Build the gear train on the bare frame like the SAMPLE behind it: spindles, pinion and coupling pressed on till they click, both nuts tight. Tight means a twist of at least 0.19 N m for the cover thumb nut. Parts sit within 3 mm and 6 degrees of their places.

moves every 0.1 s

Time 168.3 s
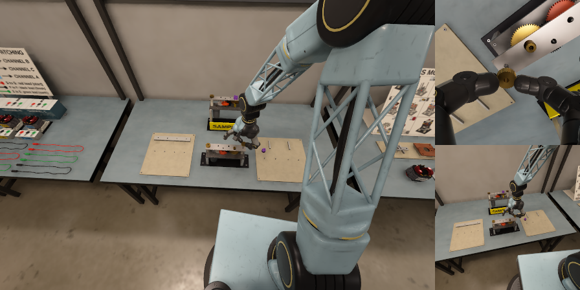C555 R535688382500600500425500566017t500478659i530596676m500518661r470597675e555522323

hold
hold
R500506500
R500512500
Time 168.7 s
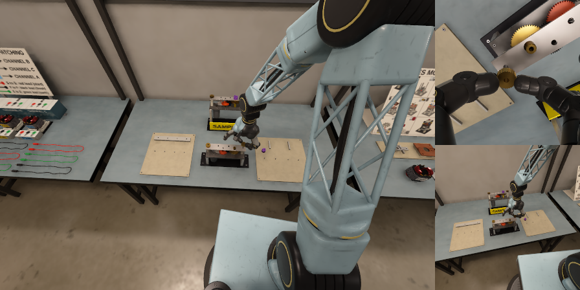C555 R535690383499600500425500566017t500478659i530595677m500518661r470595676e555523324

R501513501
R501509500
R500507499
R500506500501501500500
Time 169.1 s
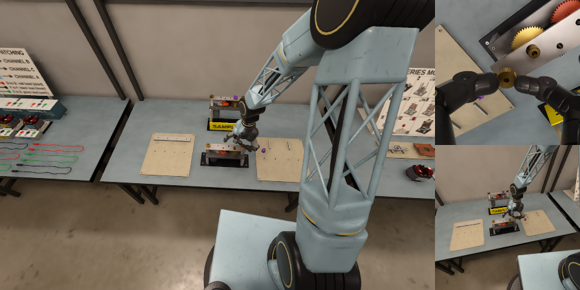C555 R535694383499600500425500566016t500478659i530595677m500518661r470595676e555525327

R500503500501506500500
R500501500500513500500
R500502500500527500500
R500502500500541500500
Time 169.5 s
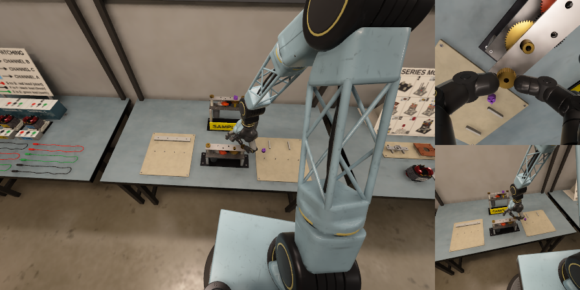C555 R535695383499600500448499585016t500478658i530595677m500518660r470595676e552525327

R500501500500547500500
R501501500500548500500
R501501500500549500500
R501501500500549500500
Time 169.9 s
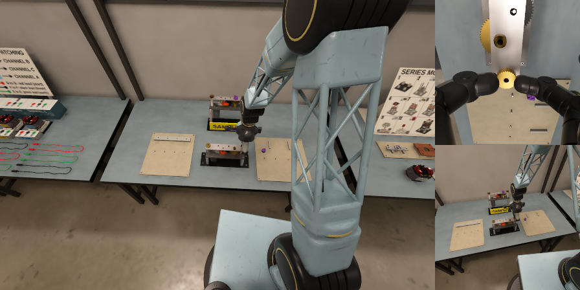C555 R535695383499600500518500598017t500478659i530595677m500518660r470595676e543525326

R501501500500548500500
R501501500500548499500t500508496m500488495
R501501500500548499500t500503499m500496499
R501501500501545499500t500499500m500501500
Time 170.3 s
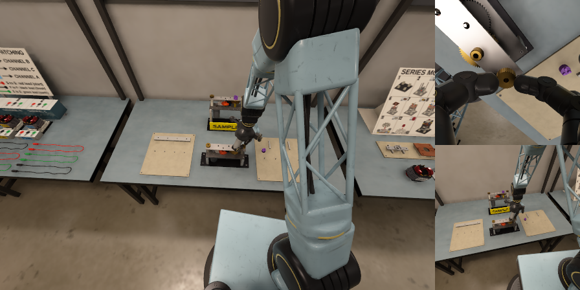C555 R536695383500600500579500562017t500478659i530595677m500518661r470595676e533526324

R501497499502528497500
R501493499504510493500t500499500m500502500
R506493497506502490500t500499500m500502500
R513495495506500489500t500497499i500505497m500504500r500505497
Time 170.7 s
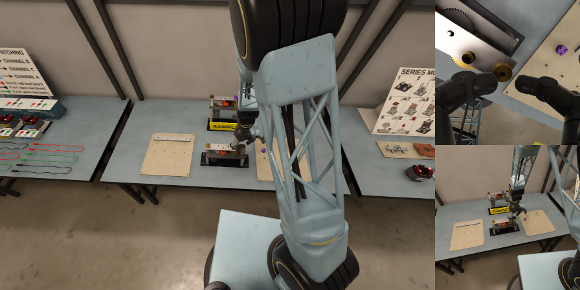C555 R538692382511599506587488547020t500476659i530595677m500519661r470595676e522526319

R517498498504499492500i500516491m500505499r500516491e486500493
R516500503t500498499i500517490r500517491e501501502
R511501503i500516490m500502500r500521487e503501504
Ri500516489r500516489e500501501
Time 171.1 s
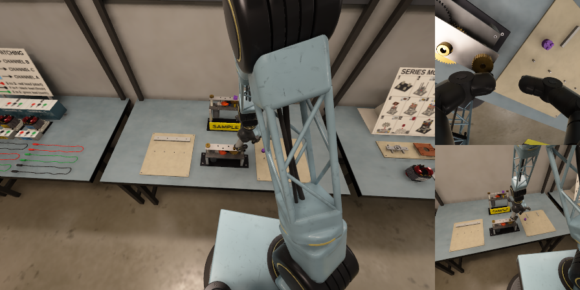C555 R543692382515598509586482547026t500474658i530613666m500523660r470615665e519526317

Ri500513490r500511491
Rr500506495
R501501500r500502498
R500505499i500502498r500504496
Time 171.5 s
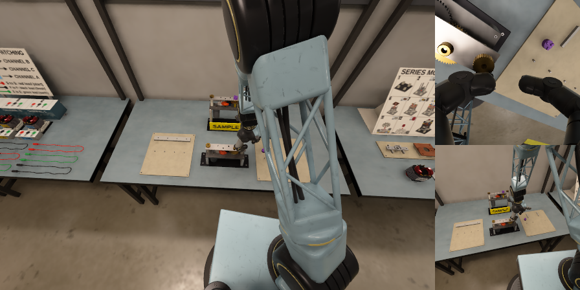C555 R543693382516598509586482547026t500474658i530623658m500523660r470622659e519526318

R498509499r500503497
R493507500500497500500r500503497
R488505502500493500500r500504496
R485503507500491500500t500496504
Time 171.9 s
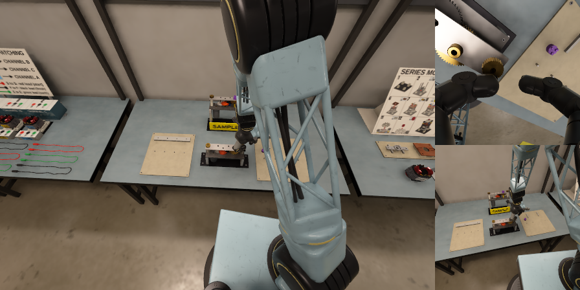C555 R539694383514598509583483553022t500478654i530624657m500523660r470622660e519527319

R486503513500491499500t500495505
R492504517500492499500t500494506r500503497
R497504518500492500500
R504504517501491500500t500493507
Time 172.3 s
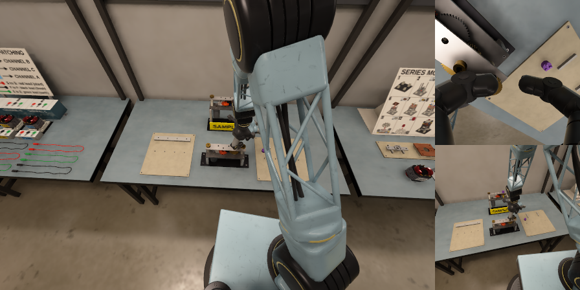C555 R537694389513599511575483564023t500477656i530624657m500523660r470621660e520528321

R510504515501491500500t500493506
R514505508501492499500t500493506r500503497
R516506502501492499500
R514506494501491499500t500495505
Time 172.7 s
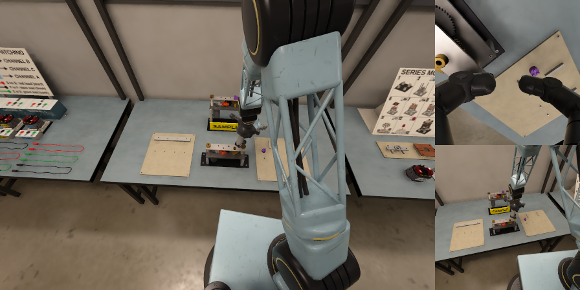C555 R542693392511599512567483573026t500474658i530624657m500523660r470620661e527527323

R511507487501491499500r500503497
R504507483501491499500
R497507484501490499500t500493505
R492506487501490499500r500503497
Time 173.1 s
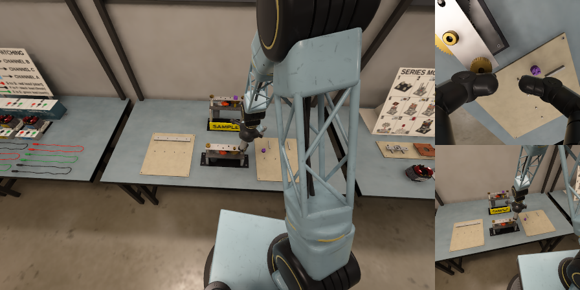C555 R542694386509599514556483581023t500477657i530624657m500523660r470619662e531525321

R488506491501491499500t500491506
R484506497501491499500t500490506r500503497
R482506504501491499500t500489506r500503497
R484506510501491499500r500503497
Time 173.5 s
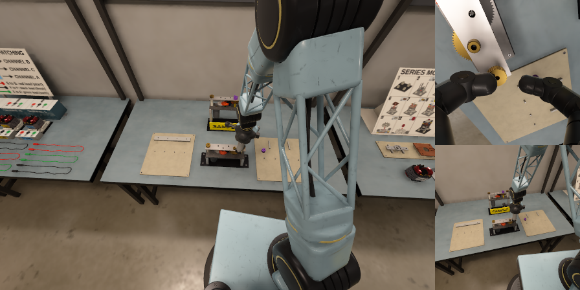C555 R536694386507599515545483588025t500475657i530624657m500523660r470616664e531524320

R489507514500491499500t500490506
R496507517500491499500r500505496
R502507518501491500500r500506495
R509507514502492500500
